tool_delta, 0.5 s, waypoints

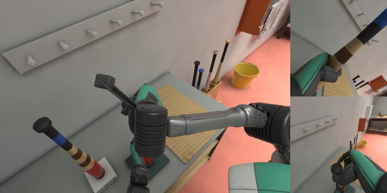R -83 346 282, -58 74 35, 52 0 85, 24, tips 15 20 124, 16 72 125, 7 44 63, -10 43 56, -22 42 51. L -53 619 318, 62 11 77, 78 1 -63, 0, tips 18 -52 118, 22 -60 122, 5 -41 108, -12 -88 122, -39 -108 100. Base. Camera 839, -9 75 66, 99 11 0

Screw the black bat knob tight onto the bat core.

R500501502535499462505t500496500i500504500m500500500r500500500l500500500 L498500500500501499500t501481490i499512495m500504497r500501500l500500500 B500500500
